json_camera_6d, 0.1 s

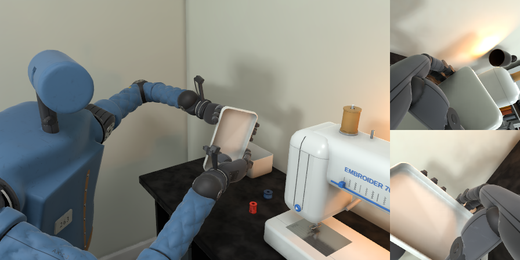R 94 65 1058, -20 -40 89, 94 17 28, 96, tips 17 -17 120, 30 110 121, 6 107 124, -18 107 121. L 118 -16 1037, 19 40 -90, -95 -17 -28, 96, tips 18 17 119, 29 -106 123, 6 -105 125, -18 -104 121. Camera 628, -1 -93 -38
{"right": {"position": [0.094, 0.065, 1.058], "rotation": [0.263, -0.899, -0.349, 0.944, 0.166, 0.284], "gripper": 0.096, "thumb": [0.017, -0.017, 0.120], "index": [0.030, 0.110, 0.121], "middle": [0.006, 0.107, 0.124], "ring": [-0.018, 0.107, 0.121]}, "left": {"position": [0.118, -0.016, 1.037], "rotation": [0.264, -0.900, -0.348, -0.946, -0.171, -0.276], "gripper": 0.096, "thumb": [0.018, 0.017, 0.119], "index": [0.029, -0.106, 0.123], "middle": [0.006, -0.105, 0.125], "ring": [-0.018, -0.104, 0.121]}}

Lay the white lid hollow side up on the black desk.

{"right": {"position": [0.094, 0.065, 1.058], "rotation": [0.262, -0.900, -0.349, 0.944, 0.165, 0.284], "gripper": 0.094, "thumb": [0.017, -0.014, 0.120], "index": [0.030, 0.106, 0.123], "middle": [0.006, 0.107, 0.124], "ring": [-0.018, 0.103, 0.121]}, "left": {"position": [0.119, -0.016, 1.036], "rotation": [0.261, -0.900, -0.348, -0.947, -0.168, -0.275], "gripper": 0.091, "thumb": [0.017, 0.012, 0.121], "index": [0.029, -0.101, 0.124], "middle": [0.006, -0.100, 0.125], "ring": [-0.018, -0.101, 0.122]}}
